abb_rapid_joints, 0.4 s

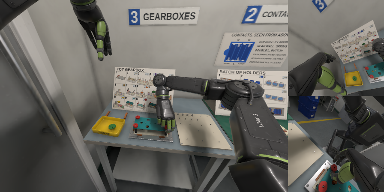R joints 110 52 -111 88 133 -110 -124, 389 -299 64, -3 -1 -100, -95 32 2, 30, tips 15 25 124, 24 69 125, 6 70 125, -10 40 66, -21 40 60. L joints 132 -10 -82 32 96 -92 27, 523 -82 390, -1 0 -100, -94 34 1, 96, tips 15 12 123, 21 -106 124, 4 -106 125, -13 -107 121, -28 -104 102. Torso joints 259. Base. Camera 104 -41 445, 79 -37 -50, -42 -91 0
T_ROB_R: MoveAbsJ [110.2,51.8,-110.9,87.6,132.7,-109.7,-123.5], vmax, fine, tool0;
T_ROB_R: g_MoveTo 29.7;
T_ROB_R: Set_thumb [14.9,24.9,123.9];
T_ROB_R: Set_index [24.3,69.5,125.0];
T_ROB_R: Set_middle [5.9,69.6,125.4];
T_ROB_R: Set_ring [-9.9,40.3,66.1];
T_ROB_R: Set_little [-20.9,39.5,59.6];
T_ROB_L: MoveAbsJ [131.8,-9.5,-81.6,31.9,96.3,-91.6,26.9], vmax, fine, tool0;
T_ROB_L: g_MoveTo 96.0;
T_ROB_L: Set_thumb [14.7,12.2,123.0];
T_ROB_L: Set_index [21.4,-106.2,124.1];
T_ROB_L: Set_middle [4.1,-105.9,125.5];
T_ROB_L: Set_ring [-12.8,-107.3,121.4];
T_ROB_L: Set_little [-28.4,-104.2,102.4];
Set_torso [258.6];
Set_base [0.0,0.0,0.0];

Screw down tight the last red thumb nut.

T_ROB_R: MoveAbsJ [110.2,52.0,-110.8,87.7,132.5,-109.1,-122.6], vmax, fine, tool0;
T_ROB_R: g_MoveTo 21.0;
T_ROB_R: Set_thumb [14.9,28.9,123.9];
T_ROB_R: Set_index [23.3,65.5,125.0];
T_ROB_R: Set_middle [5.9,64.6,125.4];
T_ROB_R: Set_ring [-10.0,40.5,65.5];
T_ROB_R: Set_little [-21.4,39.5,59.0];
T_ROB_L: Set_thumb [14.8,11.5,123.4];
T_ROB_L: Set_index [21.3,-105.9,124.2];
T_ROB_L: Set_middle [4.1,-106.1,125.5];
T_ROB_L: Set_ring [-12.7,-106.5,121.4];
T_ROB_L: Set_little [-27.9,-103.4,102.7];
